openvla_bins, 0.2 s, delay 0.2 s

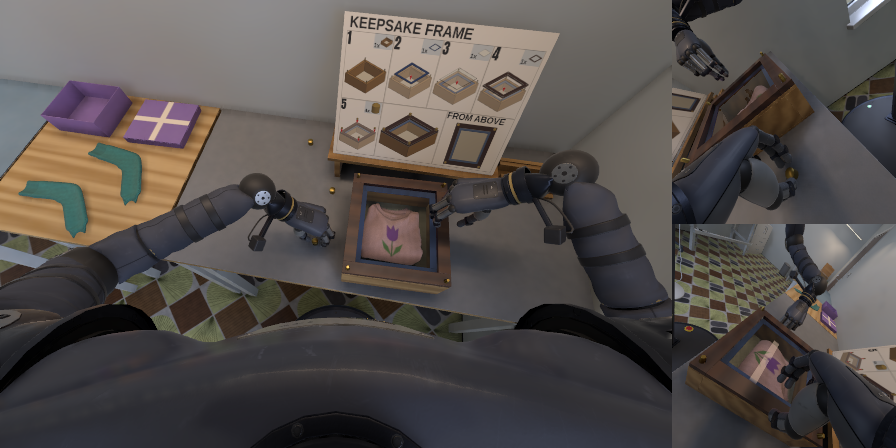R 256 -6 604, -5 40 92, -99 -14 1, 37, tips 15 21 124, 24 73 125, 7 72 125, -10 40 66, -21 39 60. L -57 41 705, 0 41 91, -99 -13 6, 21, tips 15 -30 124, 24 -66 125, 6 -66 125, -10 -40 65, -21 -39 59. Base. Head 0 66. Camera 1467, 0 -41 -91

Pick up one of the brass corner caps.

128 128 128 128 128 128 98 128 128 128 128 128 128 128 128 128 128 128 128 128 128 128 128 129 130 128 128 128 70 128 128 128 128 128 128 128 128 128 128 128 128 128 128 128 128 128 128 128 128
